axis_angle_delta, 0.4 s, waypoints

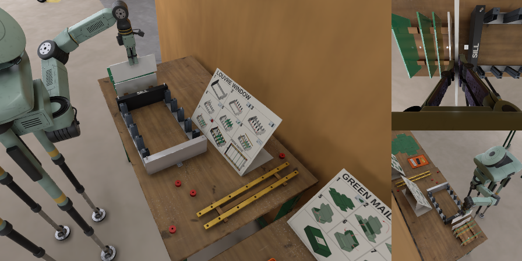R 619 277 238, 4 0 -100, 0 -100 0, 6. Base. Camera 390 -849 871, 32 61 -72, 88 -47 0

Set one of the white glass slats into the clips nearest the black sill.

position: -0.2 -11.7 -1.9; rotation: -0.26 -0.96 0.05 1.2; gripper: 0.0
base: 0.0 0.0 0.0
